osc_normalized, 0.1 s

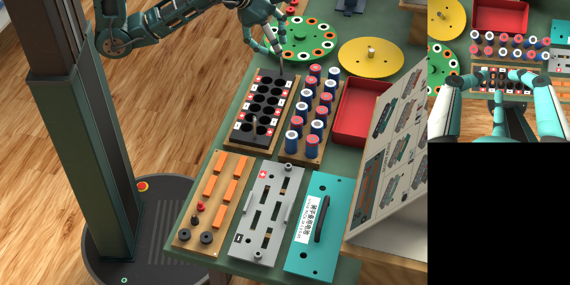R 409 62 200, 41 -11 -91, -61 -77 -18, 41, tips 0 -29 153, 25 14 152, -25 14 152. Base. Camera 405 -1089 1114, -10 67 -74, 99 7 -8

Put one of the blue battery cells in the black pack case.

[0.000, 0.000, 0.000, 0.000, 0.000, 0.000, 0.44, 0.000, 0.000, 0.000, 0.000, 0.000, 0.000, 0.000, 0.000, 0.000, 0.006, 0.000, -0.035]
